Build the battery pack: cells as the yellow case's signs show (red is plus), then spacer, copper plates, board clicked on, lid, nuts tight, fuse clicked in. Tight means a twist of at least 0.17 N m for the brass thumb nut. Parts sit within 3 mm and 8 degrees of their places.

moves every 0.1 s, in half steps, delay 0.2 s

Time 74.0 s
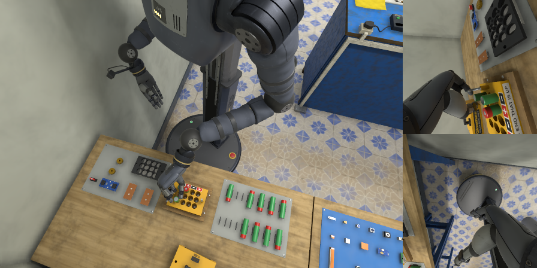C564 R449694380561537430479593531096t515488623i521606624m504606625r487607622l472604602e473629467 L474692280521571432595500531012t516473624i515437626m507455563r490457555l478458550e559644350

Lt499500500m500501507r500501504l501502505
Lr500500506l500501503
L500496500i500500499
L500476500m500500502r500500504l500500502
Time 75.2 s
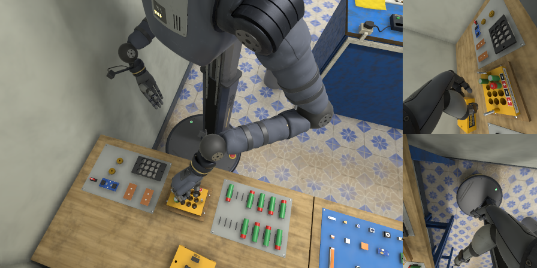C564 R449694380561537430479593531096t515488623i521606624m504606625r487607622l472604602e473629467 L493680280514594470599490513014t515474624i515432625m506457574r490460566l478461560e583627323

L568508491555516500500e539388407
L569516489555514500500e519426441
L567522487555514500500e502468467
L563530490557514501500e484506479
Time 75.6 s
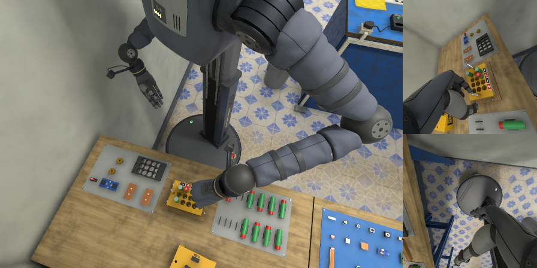C564 R449694380561537430479593531096t515488623i521606624m504606625r487607622l472604602e473629467 L505682280513599502599487498014t515474624i515432625m506457574r490460566l478461560e592606305

L559538491557516501500
L549550493558516503500
L537560493555518502500
L523564494549516501500
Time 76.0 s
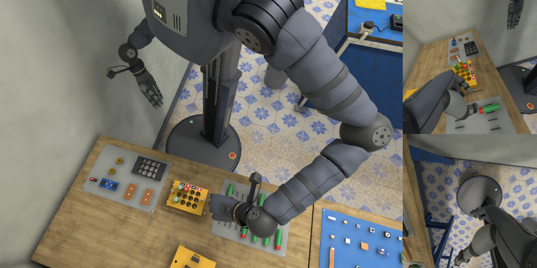C564 R449694380561537430479593531096t515488623i521606624m504606625r487607622l472604602e473629467 L518690279515590541598492482014t515474624i515432625m506457574r490460566l478461560e585611301

L513564495543514500500
L506548499530510498500
L502524500
L502510500
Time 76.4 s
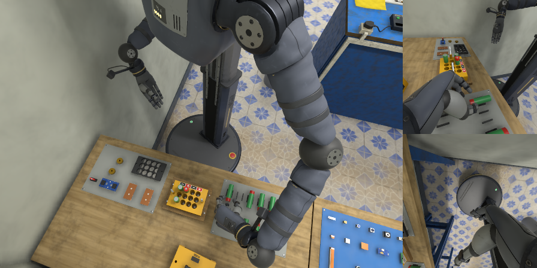C564 R449694380561537430479593531096t515488623i521606624m504606625r487607622l472604602e473629467 L521702279519574565596501471014t515474624i515432625m506457574r490460566l478461560e565625295

hold
hold
L502500500500500500500
L500500500
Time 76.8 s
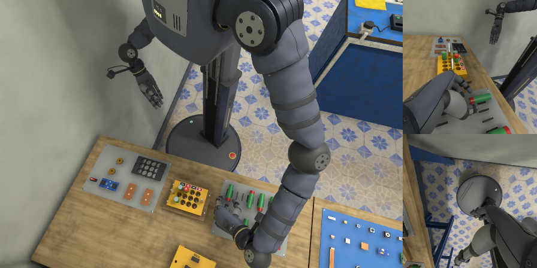C564 R449694380561537430479593531096t515488623i521606624m504606625r487607622l472604602e473629467 L522703279520573565596500471014t515474624i515432625m506457574r490460566l478461560e564626295

Lt500499500i499499500
L500508502t500495500i499503500
L502522500
L502526500t500495500i500504500
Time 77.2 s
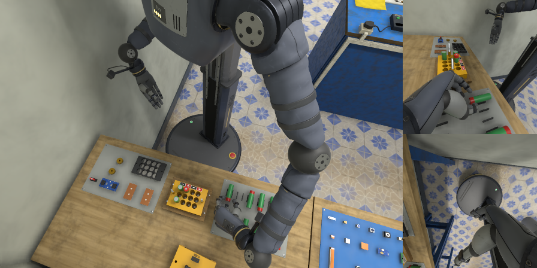C564 R449694380561537430479593531096t515488623i521606624m504606625r487607622l472604602e473629467 L522703279520573565596500471013t515472624i515432625m506457574r490460566l478461560e563626295

L500518500t500496500i501505500
L500508498t500496500
Lt500496500i500505500
Lt499496499i500504499
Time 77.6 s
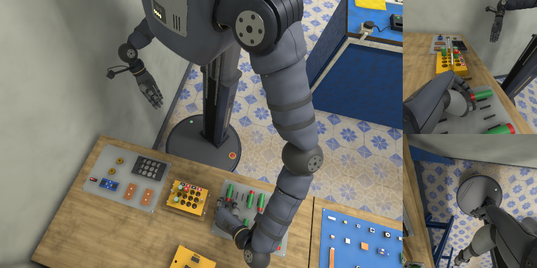C564 R449694380561537430479593531096t515488623i521606624m504606625r487607622l472604602e473629467 L522707279520573565596500471006t516467625i516436626m506457574r490460566l478461560e560627294

L500502502t500489496i502512496m500500498r500500497l501500498
L500490502494496499500t501482493i503518493m501500497
L500466502487490494500t501481493i503518493m501500497r500500497l501500497
L498448502476484490500t501483494i502516494m500500497r500500497
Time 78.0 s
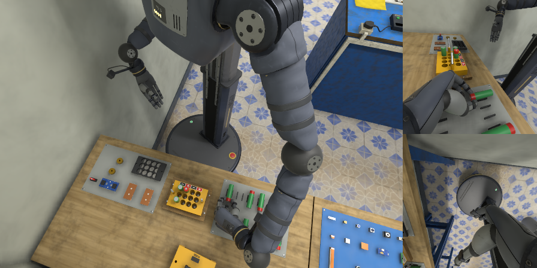C564 R449694380561537430479593531096t515488623i521606624m504606625r487607622l472604602e473629467 L522707279520574564596499472003t516466624i516438625m506457572r490460564l479461558e562627295

L493440503465478486500t500490497i501510497m500500497l500500498
L485438505459472486500i501509497m500500497r500500497l500500498
L474438505454468482500t501488496i502511497m500500497l500500498
L464440505452468481500t501486496i502514496m500500497r500500497l500499498
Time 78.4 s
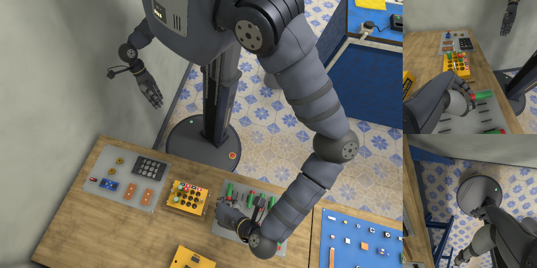C564 R449694380562537430479593531096t515488623i521606624m504606625r487607622l472604602e473629467 L521696279519586548598485489004t515466624i515438625m507457568r491460561l479460555e582614300

L456444506452470483500t502484495i503516495m500500497l500499498
L451450507454470484500t502482493i503518493m500500497r499499498l500499498e520464498
L449458508455470486500t502481493i503519493m500499498l500499498e504516520
L448464504454470484500r500499499
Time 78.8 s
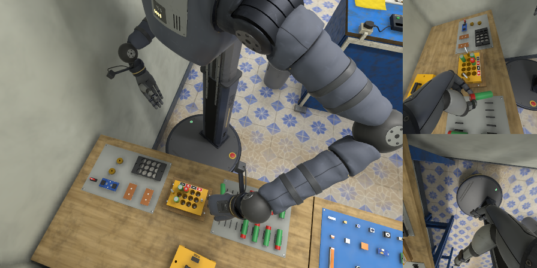C564 R449694380561537430479593531096t515488623i521606624m504606625r487607622l472604602e473629467 L511683279524595517594472521003t515465624i515438625m507456564r490459557l478459552e591600299

L445468500452468483500m500499499r500499499l500499499
L439472499450466481500
L433476499448466482500
L431480499447466480500r500498499
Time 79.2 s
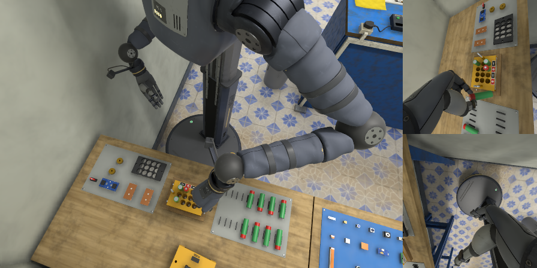C564 R449694380561537430479593531096t515488623i521606624m504606625r487607622l472604602e473629467 L502678279533594494584474548003t515465624i515438625m507455563r490458556l478458551e584617307

L429486499447466480500
L427492502449466479500
L433504501451468479500
L441516499453472480500
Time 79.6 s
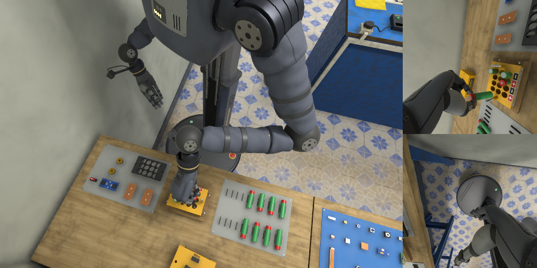C564 R449694380561537430479593531096t515488623i521606624m504606625r487607622l472604602e473629467 L487674278550582471565487575004t515465624i515438625m507455563r490457556l478458551e559639314

L459516500467482486500e423530533
L484512501485492495500e466516533
Lt502482493i503518493e494506520
L504502499500500500500t501488496i502512496
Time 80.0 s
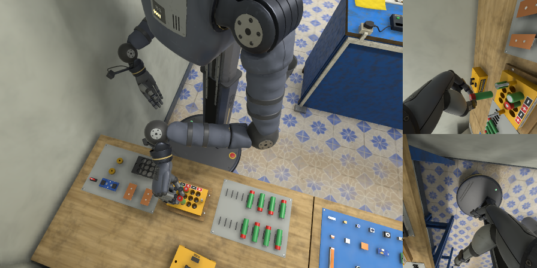C564 R448694380561537430479593531096t515488623i521606624m504606625r487607622l472604602e473629467 L479676278562568461553500585004t515465624i515438625m507455563r490457556l478458551e542646321

Lt501492498i501508498
hold
hold
L500498502503500507500
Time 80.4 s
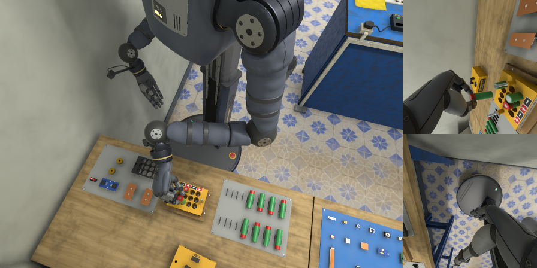C564 R449694380561537430479593531096t515488623i521606624m504606625r487607622l472604602e473629467 L479676278562568462553500585005t515466624i515438625m507455563r490457556l478458551e542646321

L503496504507500517500
L502496502505500517500
L502498500
hold
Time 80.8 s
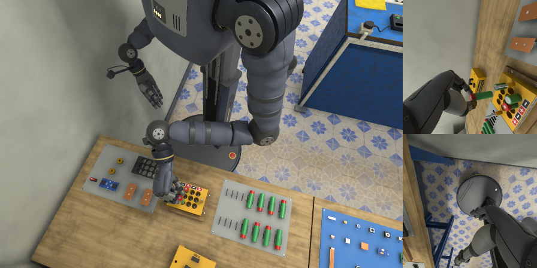C564 R449694380561537430479593531096t515488623i521606624m504606625r487607622l472604602e473629467 L479676278555575464553502585005t515466624i515438625m507455563r490457556l478458551e545646322

hold
L498506502
L500514502502500498500
L500524502
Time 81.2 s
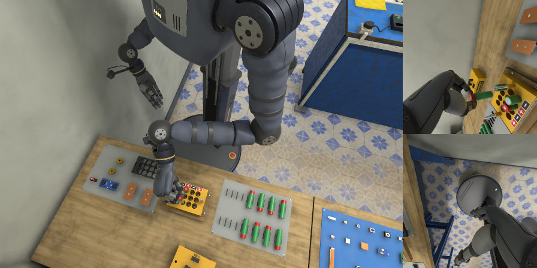C564 R449694380561537430479593531096t515488623i521606624m504606625r487607622l472604602e473629467 L479677278555575464553502585005t515466624i515438625m507455563r490457556l478458551e545646322

L500534500
L500536500
L500534500
L500526500
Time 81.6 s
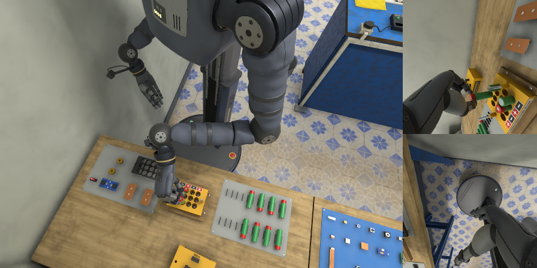C564 R449694380561537430479593531096t515488623i521606624m504606625r487607622l472604602e473629467 L479683278556575465553501585005t515466624i515438625m507455563r490457556l478458551e545646324

L500520500
L500510500
hold
L500500500
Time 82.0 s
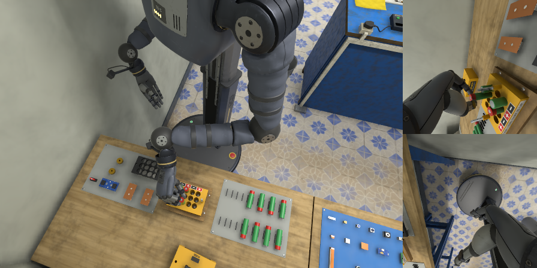C564 R449694380561537430479593531096t515488623i521606624m504606625r487607622l472604602e473629467 L479687278556575464553501585005t515466624i515438625m507455563r490457556l478458551e545646324

hold
L500502500
L500514500
L500528500
L500530500
L500524500
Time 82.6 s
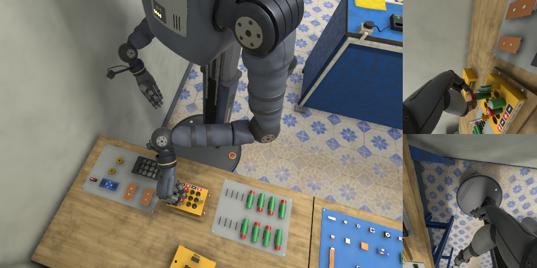C564 R449694380561537430479593531096t515488623i521606624m504606625r487607622l472604602e473629467 L479690278556575465552501585005t515466624i515438625m507455563r490457556l478458551e545647325

L500514500
hold
hold
hold
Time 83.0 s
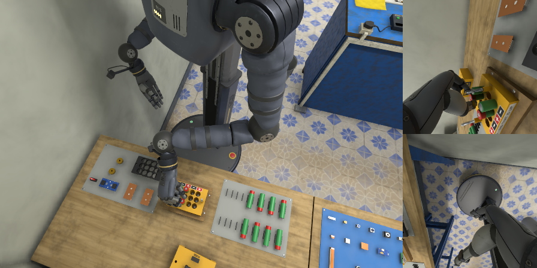C564 R449694380561537430479593531096t515488623i521606624m504606625r487607622l472604602e473629467 L479694278556575464553501585005t515466624i515438625m507455563r490457556l478458551e545647325

L500500502t501496499i501504499
Lt500501500i500501500
L500500500t500501500i500498500
Lt500502500i500497500
Lt500503500i500496500
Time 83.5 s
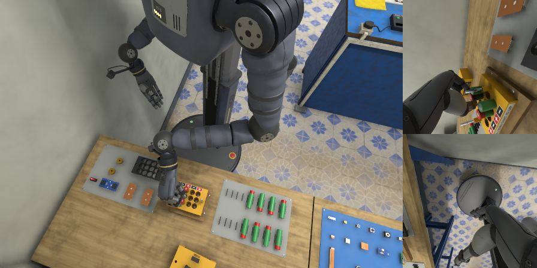C564 R449694380561537430479593531096t515488623i521606624m504606625r487607622l472604602e473629467 L479694278556575464553501585007t515468625i515436626m507455563r490457556l478458551e545647325

Lt500506500i500496500m500500502r500501502l500501501
Li500498500m500501507r500504504l501502505
Lm500502508r500501505l500501503
Lm499501507r500501503l501502503
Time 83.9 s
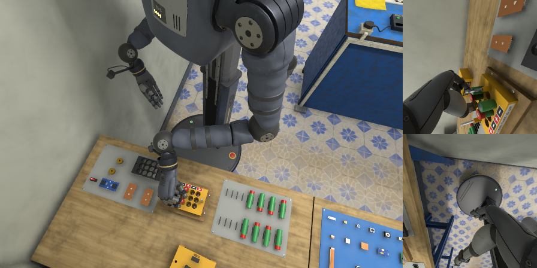C564 R449694380561537430479593531096t515488623i521606624m504606625r487607622l472604602e473629467 L479694278556575464553501585013t515472625i515432626m507455564r490457557l478459552e545647325

Lm500501503r500499504l501502503
L500488500m500500502
L500462500m500499502r499500503
L512448500l500500502e518494486
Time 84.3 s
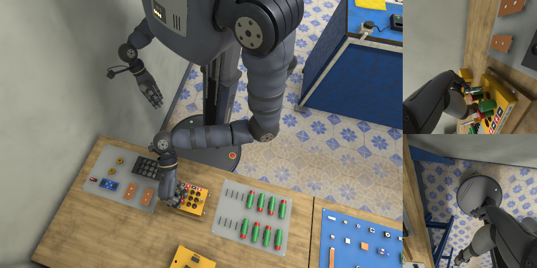C564 R449694380561537430479593531096t515488623i521606624m504606625r487607622l472604602e473629467 L479694278556575464553501585014t515474625i515432626m507457572r490459562l479461557e545647325

L536448495r500500502
L566462492509510504500m500500501r500500501
L591478487526524509500r500501501l500499501
L605488486539536513500r500501501
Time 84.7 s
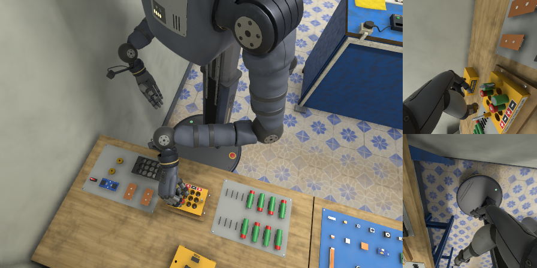C564 R448694380562537430479593531096t515488623i521606624m504606625r487607622l472604602e473629467 L484684278555575464553501585014t515474625i515432626m506456574r490459565l479462559e554644322

L607494486544540516500
L601498485544540516500e646328423
L595500486542538516500
L583500486537532513500
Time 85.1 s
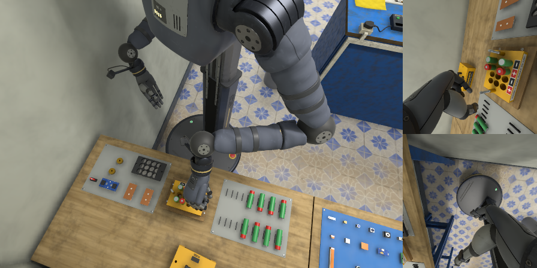C564 R449694380562537430479593531096t515488623i521606624m504606625r487607622l472604602e472629467 L505682275539589475574486566014t515474625i515432626m506457574r490460566l478461560e587617311

L559500491529524511500
L542502494520516506500e503400453
L536504495515512505500e499432472
L536504495515514505500e499446482
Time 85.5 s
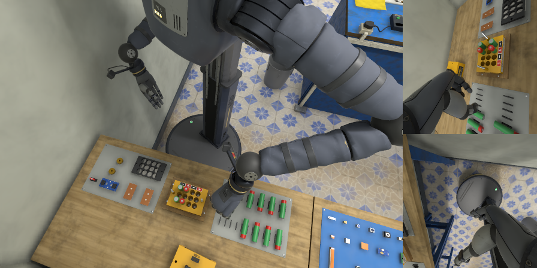C564 R449694380562537430479593531096t515488623i521606624m504606625r487607622l472604602e473629467 L520683273527596490587480544014t515474625i515432626m506457574r490460566l478461560e595585296

L536504495515514505500e512474510
L535504493515514503500e524508538
L539506492515514505500e528520550
L540506494518516507500e522518543
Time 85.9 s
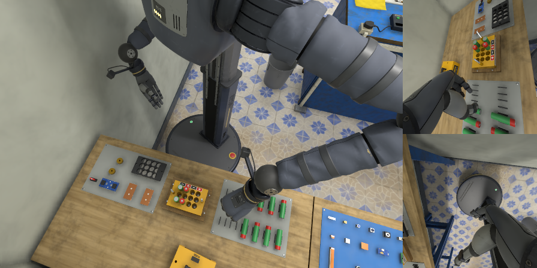C564 R448694380561537430479593531096t515488623i521606624m504606625r487607622l472604602e473629467 L527683272523597498592479533014t515474625i515432626m506457574r490460566l478461560e597579297

L542508496520516506500e511514524
L540508494520518506500e505512513
L549512491522520508500e504528520
L567520489531528510500e498552523
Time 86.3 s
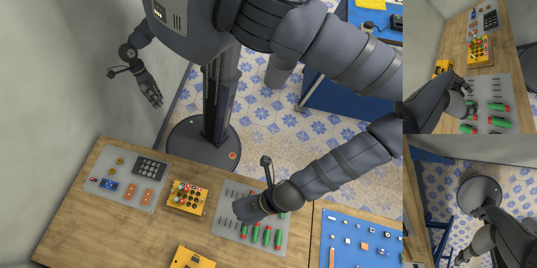C564 R449694380561537430479593531096t515488623i521606624m504606625r487607622l472604602e473629467 L536685271519598508596480520014t515474625i515432626m506457574r490460566l478461560e600582304

L577528489536534516500e482564501
L569532489536534516500e467560476
L561536488533532512500
L553542488531528510500
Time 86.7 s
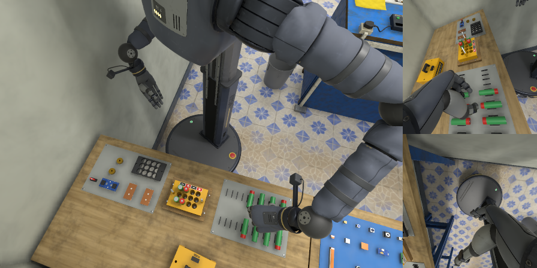C564 R449694380561537430479593531096t515488623i521606624m504606625r487607622l472604602e473629467 L550690270514595526599487496014t515474625i515432626m506457574r490460566l478461560e597594304

L539550489526526509500e426596474
L523554494522522508500e414598474
L508538500515514503500e435562482
L500516502
